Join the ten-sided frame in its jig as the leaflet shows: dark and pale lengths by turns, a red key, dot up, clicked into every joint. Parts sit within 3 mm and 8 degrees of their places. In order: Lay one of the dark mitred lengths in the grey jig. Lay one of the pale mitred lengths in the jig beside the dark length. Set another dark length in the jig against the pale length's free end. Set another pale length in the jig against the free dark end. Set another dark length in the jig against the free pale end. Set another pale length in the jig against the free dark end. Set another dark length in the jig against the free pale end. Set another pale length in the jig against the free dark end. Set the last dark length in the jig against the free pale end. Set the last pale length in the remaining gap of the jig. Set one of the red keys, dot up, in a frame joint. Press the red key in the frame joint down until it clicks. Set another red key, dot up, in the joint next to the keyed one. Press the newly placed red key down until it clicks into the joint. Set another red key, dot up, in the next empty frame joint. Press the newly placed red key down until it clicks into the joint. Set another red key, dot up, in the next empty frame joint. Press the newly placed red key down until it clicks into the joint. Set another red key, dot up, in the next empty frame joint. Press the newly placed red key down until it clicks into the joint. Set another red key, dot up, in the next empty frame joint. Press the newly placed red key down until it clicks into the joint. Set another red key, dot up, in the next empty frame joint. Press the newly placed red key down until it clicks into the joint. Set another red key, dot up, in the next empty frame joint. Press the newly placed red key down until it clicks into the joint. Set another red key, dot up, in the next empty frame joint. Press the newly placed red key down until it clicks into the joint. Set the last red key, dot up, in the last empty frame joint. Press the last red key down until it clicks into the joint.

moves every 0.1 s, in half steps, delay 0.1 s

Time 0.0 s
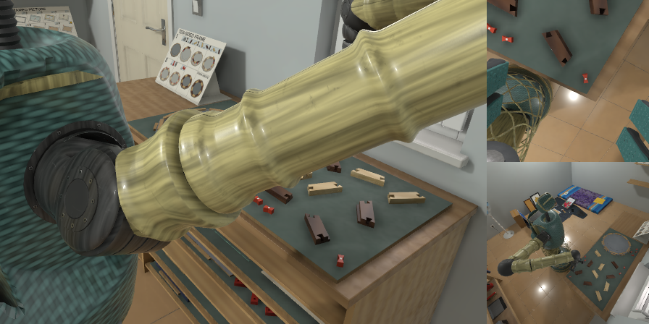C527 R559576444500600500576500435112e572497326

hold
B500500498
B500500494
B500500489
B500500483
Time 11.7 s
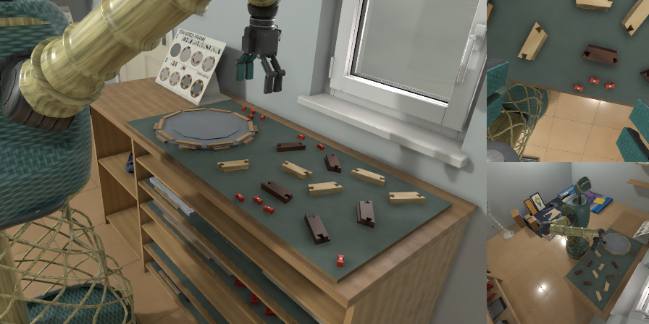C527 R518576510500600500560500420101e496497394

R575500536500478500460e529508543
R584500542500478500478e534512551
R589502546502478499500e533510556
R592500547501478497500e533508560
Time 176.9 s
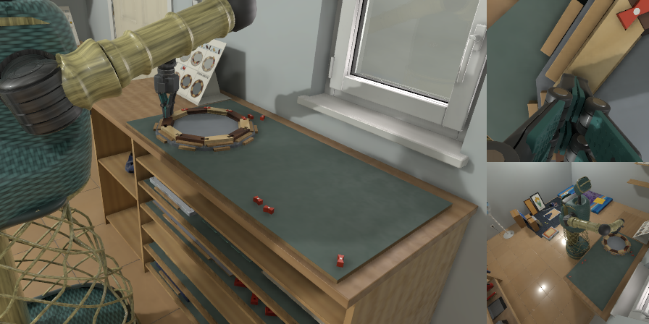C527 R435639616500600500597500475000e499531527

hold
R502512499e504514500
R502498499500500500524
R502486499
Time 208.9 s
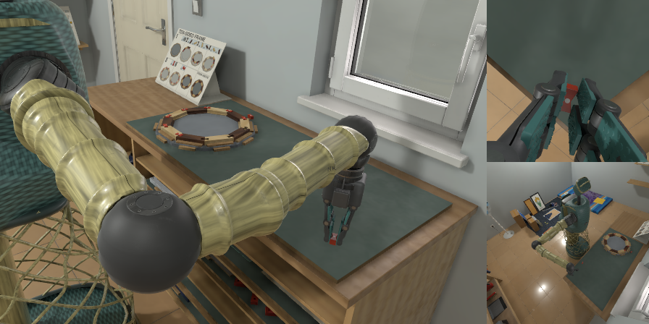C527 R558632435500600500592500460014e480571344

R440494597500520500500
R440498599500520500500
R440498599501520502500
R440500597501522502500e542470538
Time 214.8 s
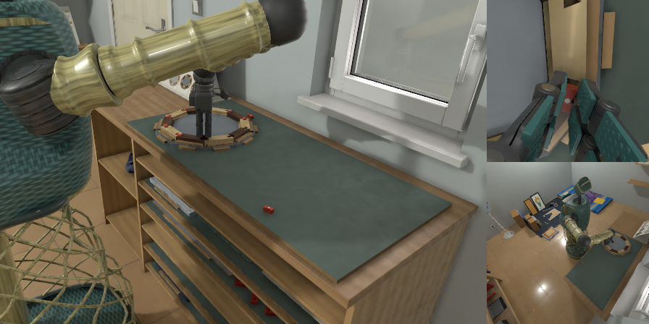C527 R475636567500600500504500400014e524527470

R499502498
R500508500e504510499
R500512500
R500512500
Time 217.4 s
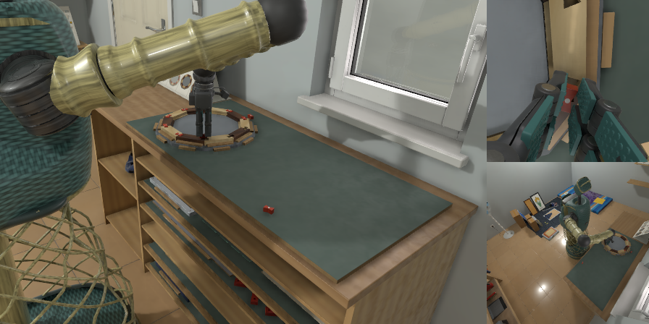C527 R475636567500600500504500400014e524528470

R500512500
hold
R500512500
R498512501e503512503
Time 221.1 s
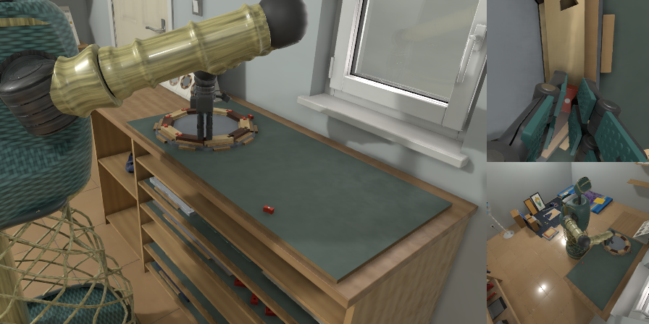C527 R476639567500600500504500400014e524529470

hold
hold
R498500501500500500510
R498500501500500500508
hold
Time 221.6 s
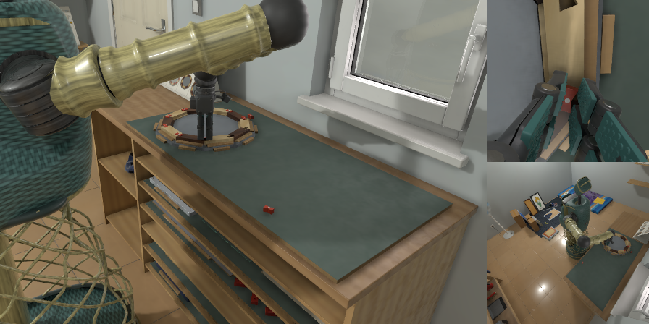C527 R476639567500600500504500400024e524529470

hold
R500498500
R500494500
R500492500500500500478
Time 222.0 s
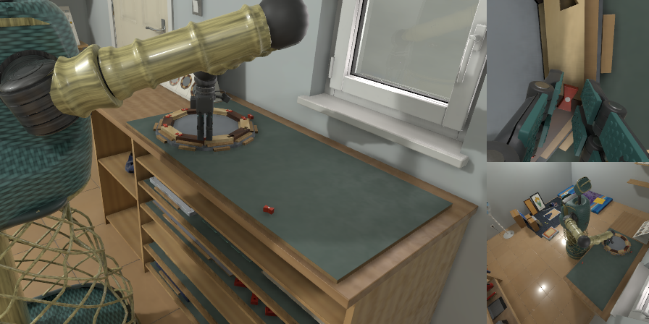C527 R476639567500600500504500400022e524529470

hold
hold
hold
R500504500
R500506500
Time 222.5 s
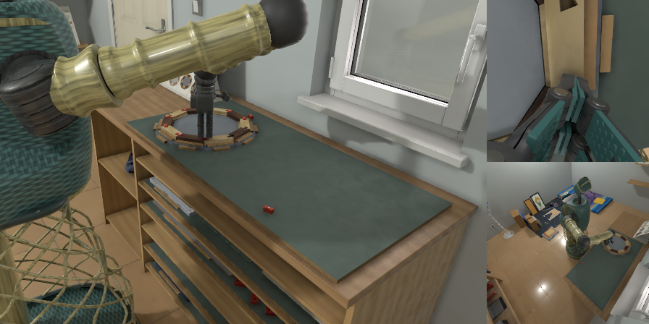C527 R476638567500600500504500400000e524529470

R498508501
R498506501
R500504500
hold
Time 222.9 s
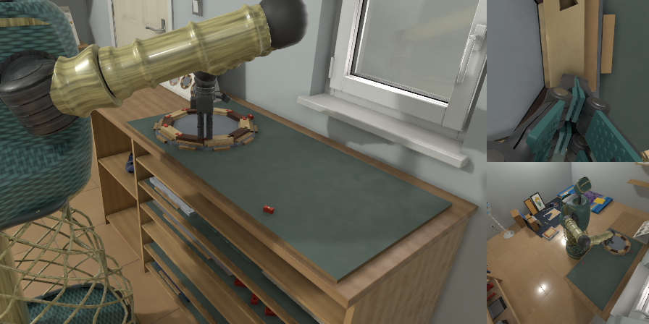C527 R476639567500600500504500400000e524529470

hold
R500510500
R500516500
R500520500
R500524500e505518507
R500526500
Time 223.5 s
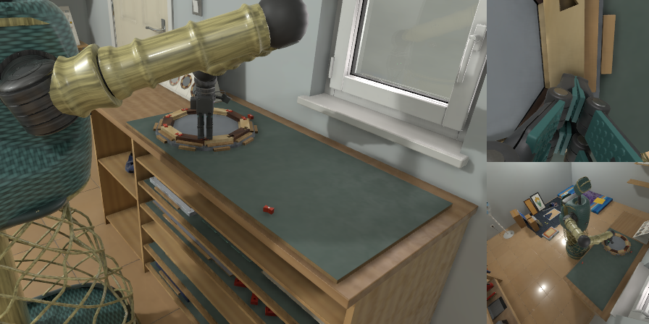C527 R476639567500600500504500400000e524529470

hold
hold
R500512500
R500500500500500500524
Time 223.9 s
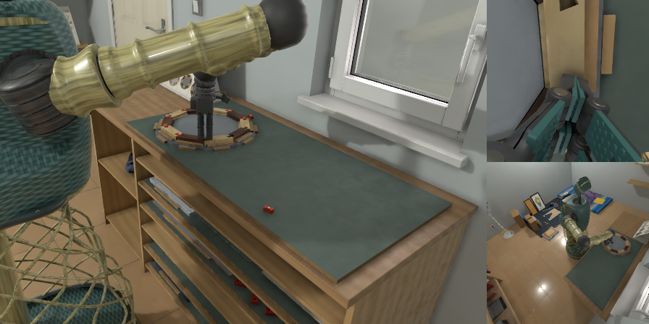C527 R476639567500600500504500400000e524529470

R498488501
R501478497500502500500e498490490
R511470479500506500500e502488465
R526470454500512500500e503486439
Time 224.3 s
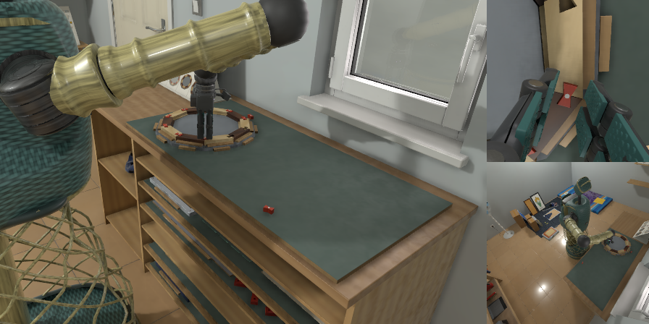C527 R477635565500600500502500400030e524527467

R538482429500516500500e506490412
R544494416500516500500e506500400
R546500411500514500500e503504392
R548500410498514501500e499506392
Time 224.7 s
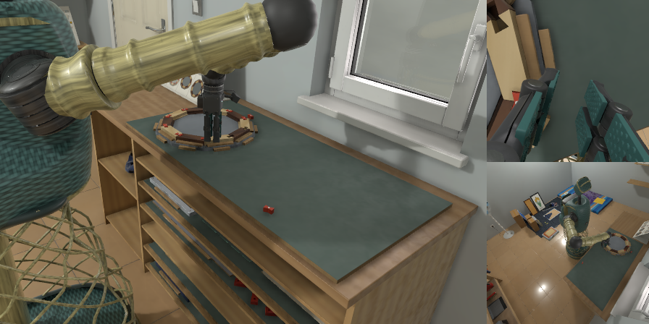C527 R486633548500600501491501400030e525526445

R550500409498514501500e494510391
R550500409497516499500e490510391
R549500407499516498500e484516387
R547500408499516498500e479520384
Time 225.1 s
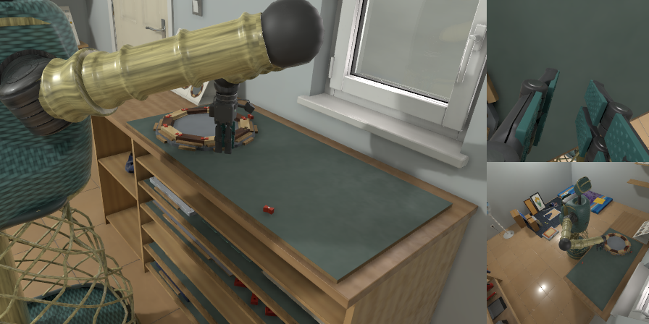C527 R497633528500600500480500402030e523529420

R550498409498516501500e474522388
R548500410498514501500e470526390
R548500410497514499500e466532391
R547500408497516499500
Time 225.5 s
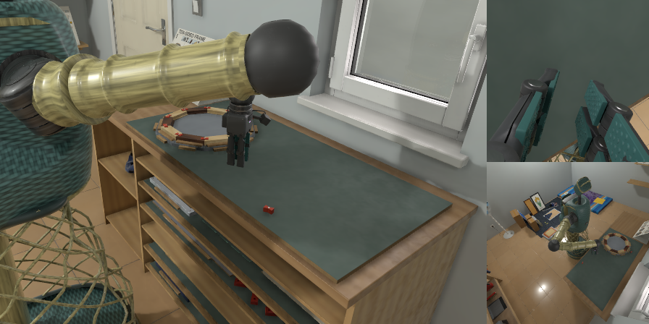C527 R507633508500600501469500405030e516536395

R549500407497516499500
R550498409499514498500
R549498412500514500500e448548406
R549500412498516501500e449554412
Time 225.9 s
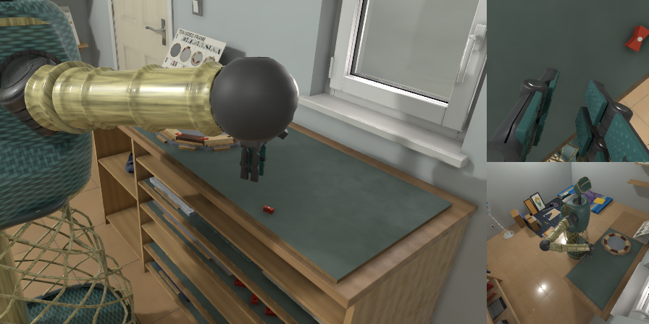C527 R518633489500600501458501409030e505545372

R546508417497516499500e452552426
R541514425497514499500e456548439
R527520447497514499500
R515526471497512499500
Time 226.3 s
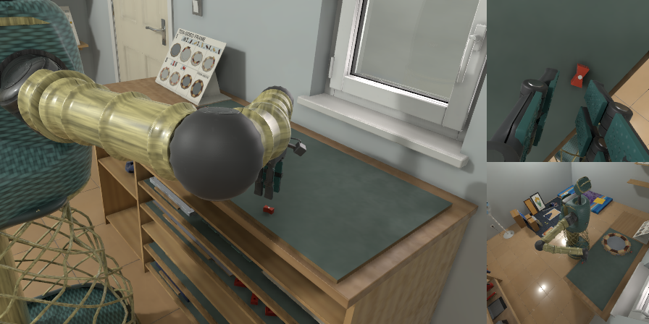C527 R526636473499600501448500415030e496555358

R507518491
hold
R500498500
hold
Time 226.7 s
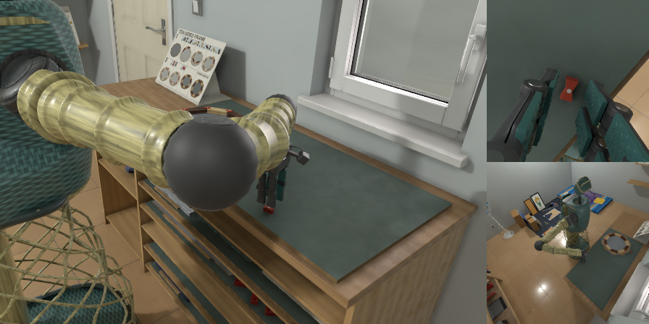C527 R527638471500600500446500416030e495556358

hold
R500500504
R500508504
R498522501500498500500
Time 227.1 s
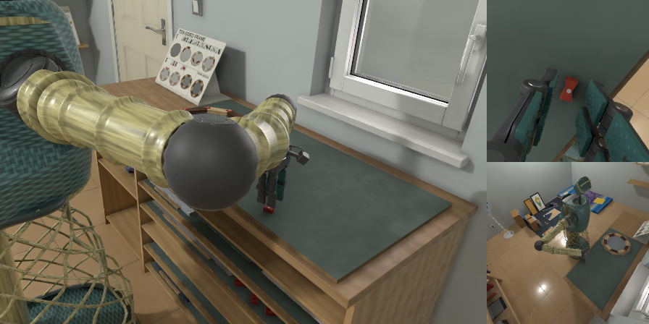C527 R527639472500600500446500416030e496556358

R498528501500496500500
R498526501
R498518501
hold
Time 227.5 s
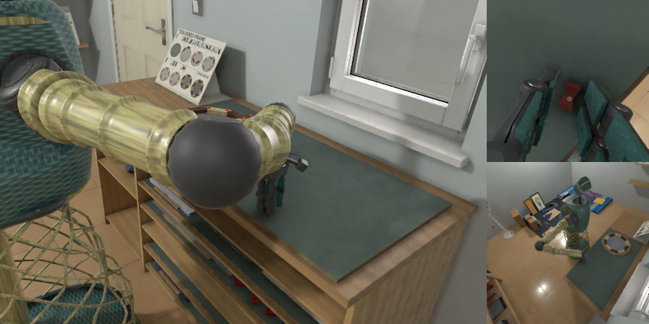C527 R527644472500600500448500415030e497556359

R500502500
R500500500500500500470
hold
hold
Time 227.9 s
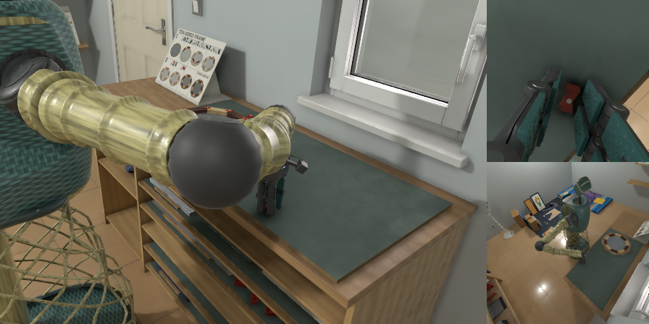C527 R527645472500600500447500415014e497556359

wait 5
R499498503
hold
hold
hold
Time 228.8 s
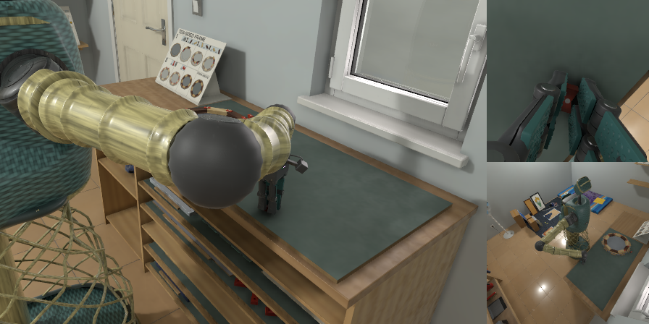C527 R527644472500600500447500415014e497556359

R498488501
R499474503500498500500
R495456515500488500500
R490446531500476500500
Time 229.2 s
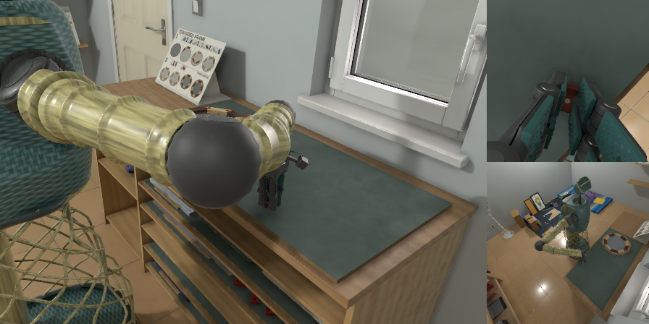C527 R527641472500600500449500414014e496556359

R482456562500470500500
R476472590500470500500e554446578
R472488604500470500500
R470496605500470500500
